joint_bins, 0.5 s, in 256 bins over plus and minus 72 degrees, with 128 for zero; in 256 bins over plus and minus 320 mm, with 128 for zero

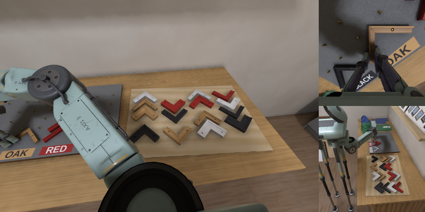R joints -31 105 -103 62 -71 86 137, 542 568 43, 0 0 -100, -72 -69 0, 15. Torso joints 619. Base. Head -8 50. Camera 232 -11 524, 64 -9 -77, -14 -99 0

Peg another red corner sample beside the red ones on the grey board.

128 129 129 127 129 129 128 37 128 128 128 128 128 128
